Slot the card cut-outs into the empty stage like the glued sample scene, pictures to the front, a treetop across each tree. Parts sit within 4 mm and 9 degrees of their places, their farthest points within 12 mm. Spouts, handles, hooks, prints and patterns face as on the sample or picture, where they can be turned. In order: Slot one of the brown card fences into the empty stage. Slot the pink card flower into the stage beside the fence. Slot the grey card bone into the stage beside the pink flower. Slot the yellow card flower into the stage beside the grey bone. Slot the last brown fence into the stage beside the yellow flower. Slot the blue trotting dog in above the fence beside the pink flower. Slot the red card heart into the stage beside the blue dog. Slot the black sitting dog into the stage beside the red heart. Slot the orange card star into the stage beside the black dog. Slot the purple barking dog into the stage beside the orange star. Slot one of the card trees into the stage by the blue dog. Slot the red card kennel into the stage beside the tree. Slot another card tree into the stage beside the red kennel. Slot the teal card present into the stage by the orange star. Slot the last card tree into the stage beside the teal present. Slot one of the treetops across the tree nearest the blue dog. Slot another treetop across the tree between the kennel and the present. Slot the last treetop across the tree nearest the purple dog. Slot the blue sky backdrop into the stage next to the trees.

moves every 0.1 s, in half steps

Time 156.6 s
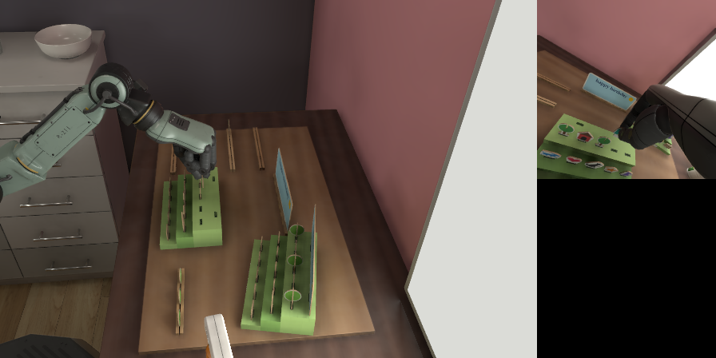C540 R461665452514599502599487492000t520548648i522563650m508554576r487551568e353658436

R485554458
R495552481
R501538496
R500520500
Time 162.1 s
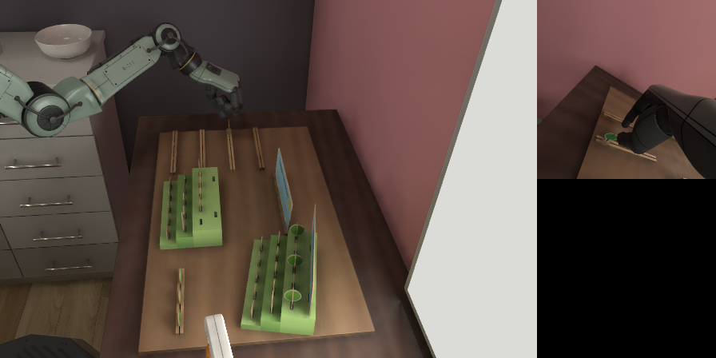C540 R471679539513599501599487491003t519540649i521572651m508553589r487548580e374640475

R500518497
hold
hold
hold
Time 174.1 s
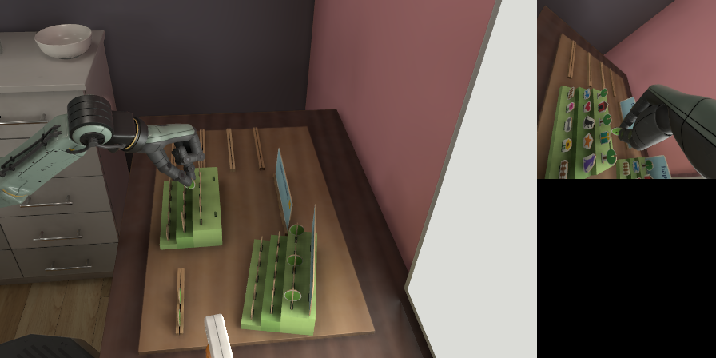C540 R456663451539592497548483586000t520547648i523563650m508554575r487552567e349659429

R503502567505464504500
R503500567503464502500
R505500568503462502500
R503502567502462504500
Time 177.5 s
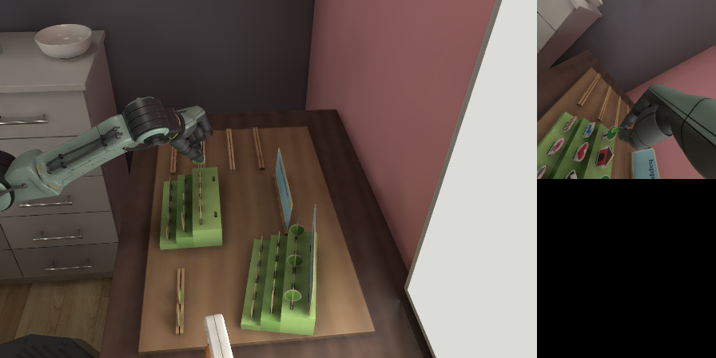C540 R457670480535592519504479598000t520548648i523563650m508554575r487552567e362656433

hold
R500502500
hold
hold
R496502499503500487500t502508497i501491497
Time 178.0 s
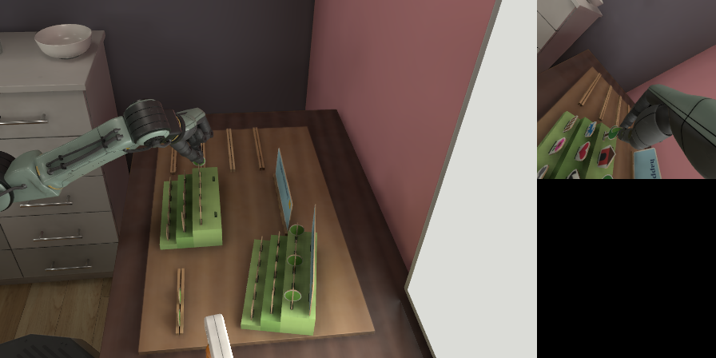C540 R457671480535592519504479598000t520548648i523563650m508554575r487552567e362656433

R491504498504500475500t501503499i500497499
R491502498502500481500t500499500i500501500
hold
R500500500t500499500i500501500
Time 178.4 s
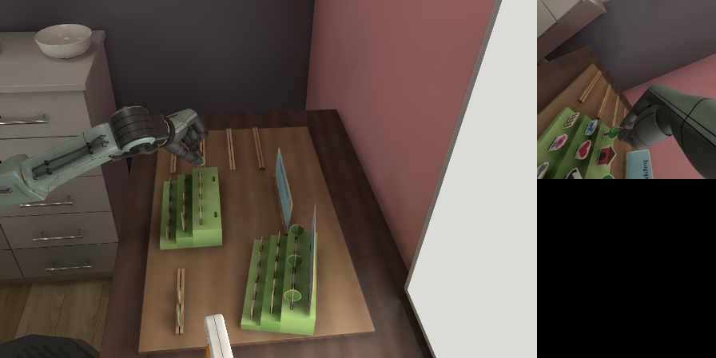C540 R456671479546587520501477597000t520546648i523565650m508554575r487552567e355658432

Rt500499500
R500498500t501497500i500503500
R498494499t500494500i499507499m500498503r500498503
R498486496t500493500m500499505r500497507
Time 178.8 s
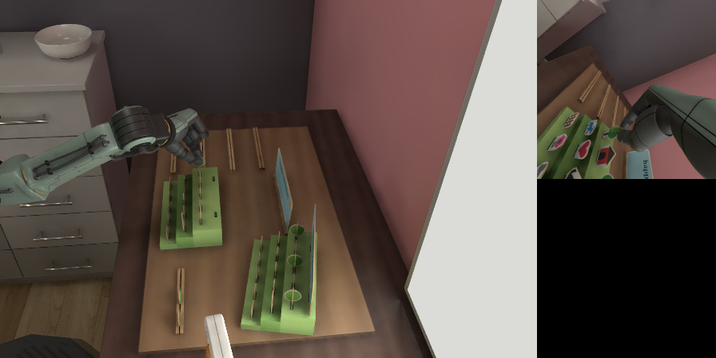C540 R456671479546587520501477597000t520544648i523567650m508554576r487552568e355658432

R501478493t500497500i499505500m500499510r500497508
R502484494r500498508
Rt500501500m500500504r500499506
R500500500m500500503
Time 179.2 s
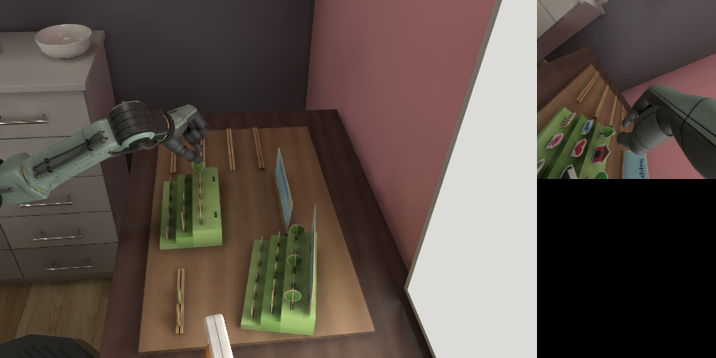C540 R457668478546587520501477597003t520540648i522572650m508553585r487548577e356657432

Rm500500503
R501500498
R500500490m500500503r500500501
R499498479500502500500
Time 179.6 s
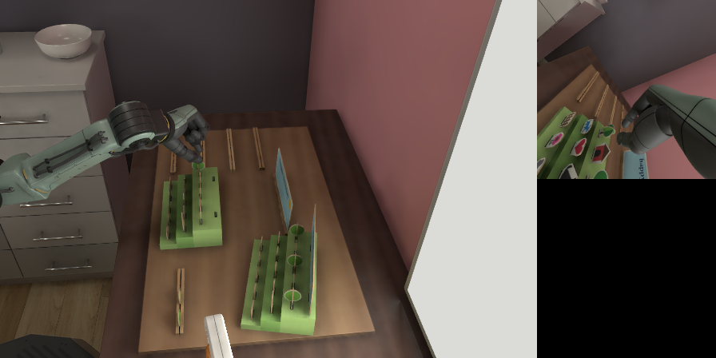C540 R457668477546587520501477597003t520540648i522572650m508552588r487548579e357657432

R497498465500516500500
R499500453500530500500
R497500439500536500500
R497500429500538500500
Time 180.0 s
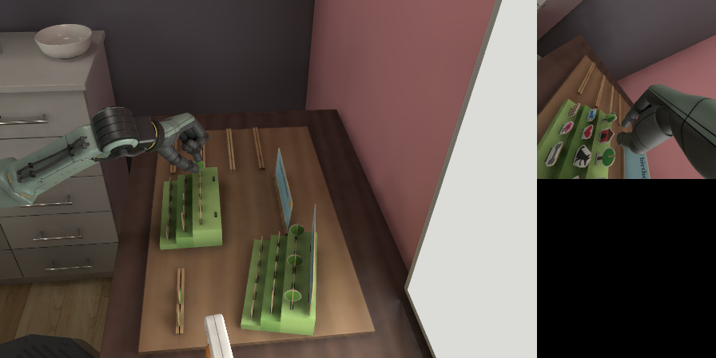C540 R456668467548587512519477595003t520540648i522572650m508552590r487548580e350659431

R500500423500538500500
R501500422499536502500
R500500423499536502500
R500502423499538502500
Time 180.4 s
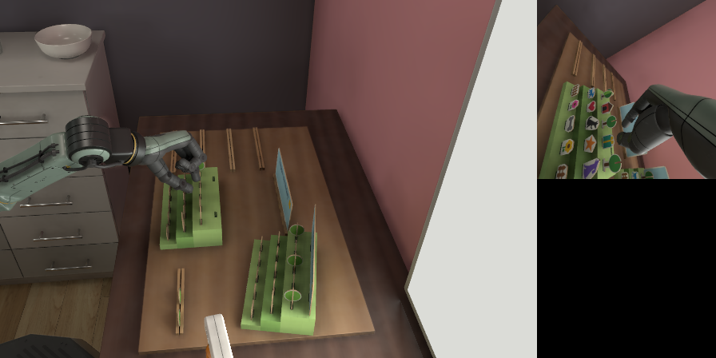C540 R456668449549587498545476586003t520540648i522572650m508552590r487548580e342660430

R501502422499538502500
R501500422498538499500
R501500422497538500500
R501500422499538502500
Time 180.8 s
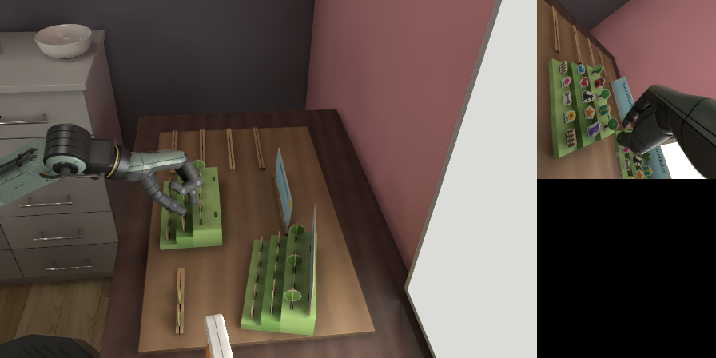C540 R456668431546588485568477570003t520540648i522572650m508552590r487548580e337660430

R501500422499538502500
R501500422499538502500
R504498421497538500500
R502502423497538500500
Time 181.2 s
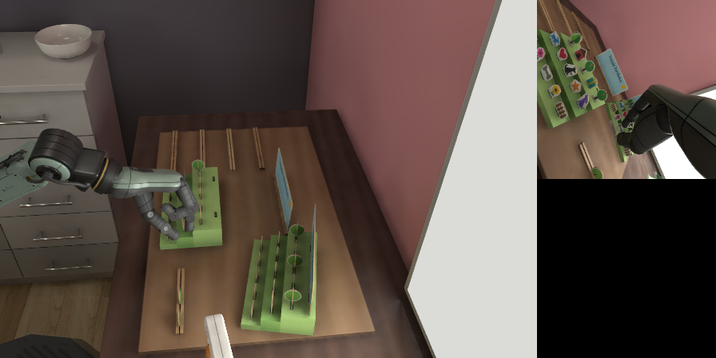C540 R456668413539588473585478548003t520540648i522572650m508552590r487548580e336660430

R501512424499538502500
R503524428499536502500
R503542444497536500500
R503558464497538500500
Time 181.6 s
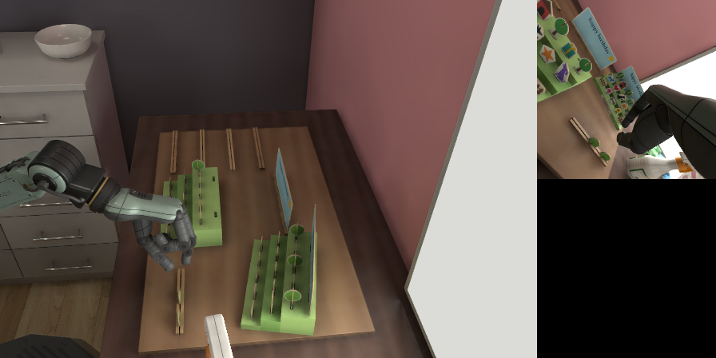C540 R456673397529588463595478522003t520540648i522572650m508552590r487548580e335660430

R502560481499538502500
R503552492499534502500
R503538500497522500500
R502524501
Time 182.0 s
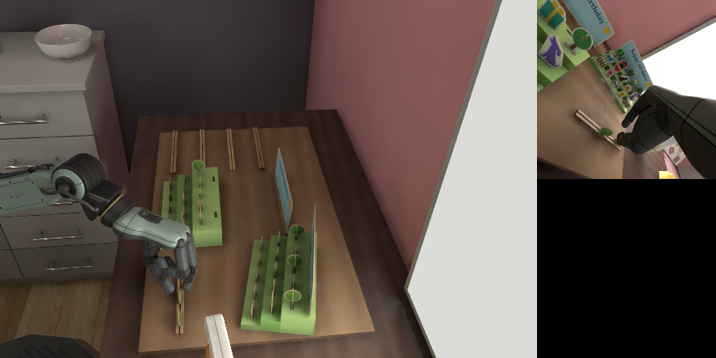C540 R456684394519588457598479499003t520540648i522572650m508552590r487548580e334660431

R500512500
hold
hold
R500512510t500501500i500499500
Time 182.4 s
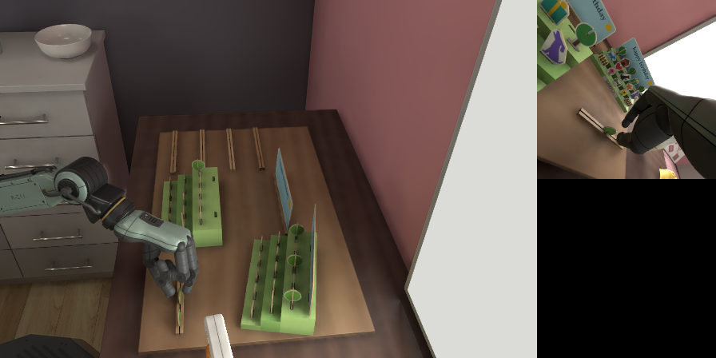C540 R455686394518588456598479499003t520540648i522572650m508552590r487548580e333660431

R499522517t500504500i500495500
R498522512
R499516504t499504500i500495500
R500508500t500504500i501495500
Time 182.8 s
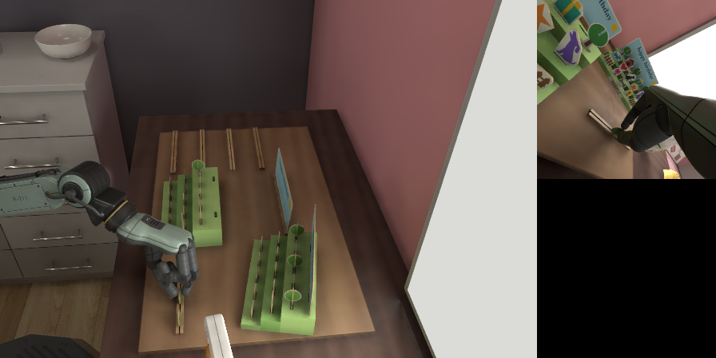C540 R455690396518588456598479499000t520544648i522568650m508552590r487548580e332660431

Ri501495500
Rt500504500i501495500
Rt500500499i500498499
Rt501505498i501494497m500500499r500500499
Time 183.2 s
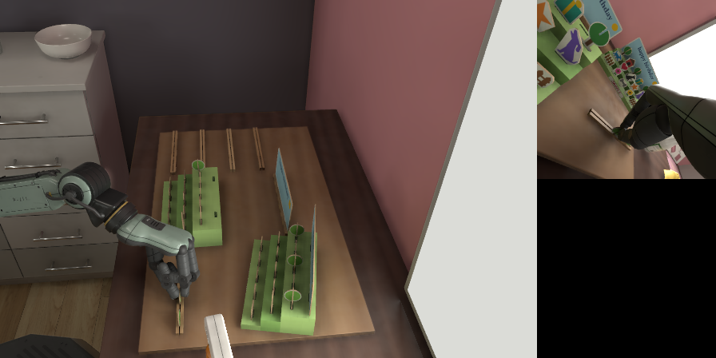C540 R455690396518588456598479499000t519546649i522564651m508552590r487548580e332660431

Rt501509497i501490496m500499496r500500496
Rt501512496i502488496
R500498500i502489496m500500496r500500496
R500492500m500500496r500500497
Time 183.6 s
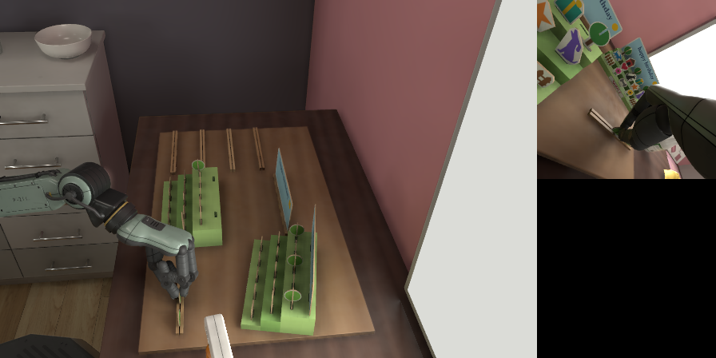C540 R455690396518588457598479499000t519547648i522563650m508552586r487548576e332660431

R500484500m500500496r500500497
R500474500m500500496r500500497
R500466500500498500500m500500496r500501497
R499456502502484501500
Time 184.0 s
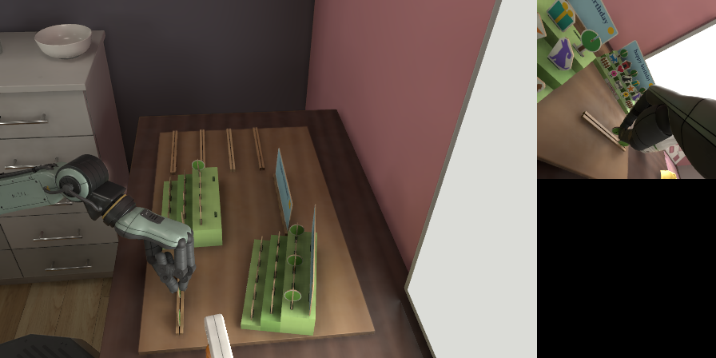C540 R455685396519588457598479500000t520548648i523563650m508552581r487548572e333660431

R499448502503470502500m500500496r500501497
R498440503503464502500
R499436507502462501500m500501498r500501497
R500438516503462502500
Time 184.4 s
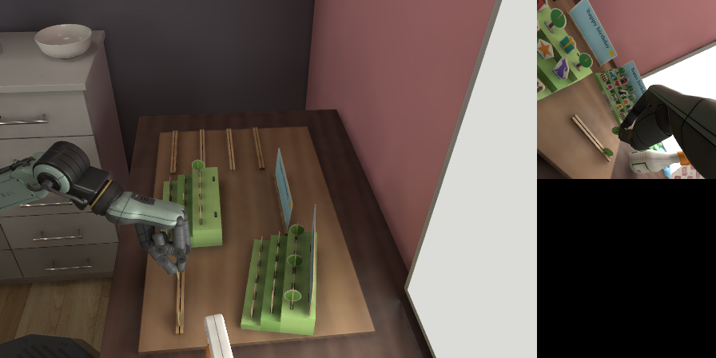C540 R455672398528589464595480524000t520548648i523563650m508552577r487550569e336660430

R501444524502462504500t502511497m500502499r500502499
R501460537502462504500
R502476552503464502500
R503490561503464502500
